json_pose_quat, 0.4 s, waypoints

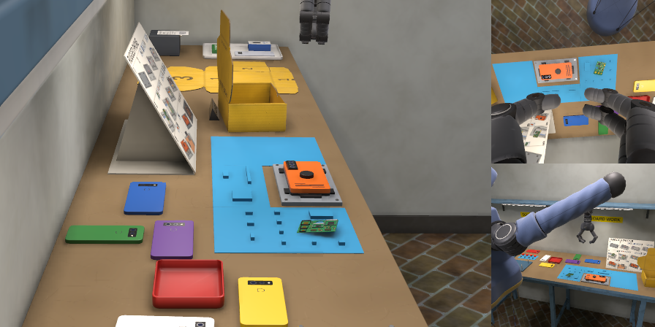R 727 -320 331, 0 1 -100, -13 99 1, 36, tips 0 -32 159, 15 27 160, -15 27 160. Base. Camera 514 1228 622, 20 -92 -33, -97 -22 3
{"arm": {"position": [0.727, -0.320, 0.331], "rotation": [0.000, -0.067, 0.998, 0.004], "gripper": 0.036, "thumb": [0.000, -0.032, 0.159], "index": [0.015, 0.027, 0.160], "middle": [-0.015, 0.027, 0.160]}, "base": [0.000, 0.000, 0.000]}

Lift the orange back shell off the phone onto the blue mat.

{"arm": {"position": [0.713, -0.384, 0.299], "rotation": [0.001, -0.083, 0.997, 0.000], "gripper": 0.031, "thumb": [0.000, -0.027, 0.158]}}
